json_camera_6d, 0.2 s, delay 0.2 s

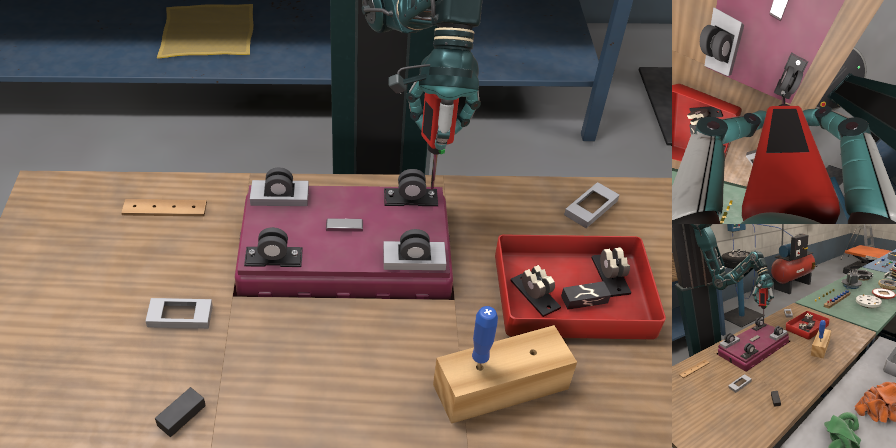R 171 -152 1390, -2 69 72, 11 -72 69, 36, tips 0 -28 151, 26 15 151, -18 10 150. Base. Camera 1096, -1 -70 -72
{"arm": {"position": [0.171, -0.152, 1.390], "rotation": [-0.994, -0.093, 0.061, 0.109, -0.717, 0.688], "gripper": 0.036, "thumb": [0.000, -0.028, 0.151], "index": [0.026, 0.015, 0.151], "middle": [-0.018, 0.010, 0.150]}, "base": [0.000, 0.000, 0.000]}

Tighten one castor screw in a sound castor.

{"arm": {"position": [0.171, -0.146, 1.398], "rotation": [-0.994, -0.093, 0.061, 0.110, -0.717, 0.688], "gripper": 0.032, "thumb": [0.001, 0.017, 0.119], "index": [-0.024, -0.018, 0.097], "middle": [0.024, -0.013, 0.111]}, "base": [0.000, 0.000, 0.000]}
